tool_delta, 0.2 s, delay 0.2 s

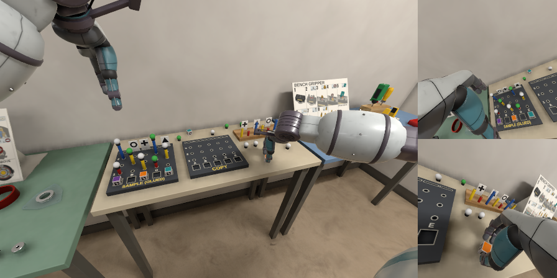R 279 495 594, 0 100 0, 25 0 97, 33, tips 22 31 153, 34 84 155, 9 85 155. L -250 143 419, 0 100 0, 50 0 -86, 119, tips 22 14 152, 30 -130 154, 6 -130 154. Base. Camera 1351, 0 56 83, 100 0 0

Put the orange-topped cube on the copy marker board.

R500500507500500500476t500504500i500489500m500492500 B500500500
